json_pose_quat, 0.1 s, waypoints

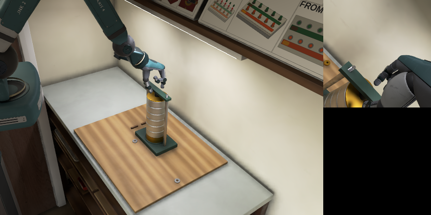R 568 71 283, 11 -12 -99, 95 30 7, 23, tips 16 21 124, 16 74 126, 6 43 72. Base. Camera 242 -935 928, 27 77 -57, 95 -31 3
{"arm": {"position": [0.568, 0.071, 0.283], "rotation": [0.079, 0.594, 0.801, -0.015], "gripper": 0.023, "thumb": [0.016, 0.021, 0.124], "index": [0.016, 0.074, 0.126], "middle": [0.006, 0.043, 0.072]}, "base": [0.000, 0.000, 0.000]}

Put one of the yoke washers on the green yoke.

{"arm": {"position": [0.568, 0.071, 0.292], "rotation": [0.079, 0.594, 0.801, -0.016], "gripper": 0.024, "middle": [0.006, 0.043, 0.074]}, "base": [0.000, 0.000, 0.001]}
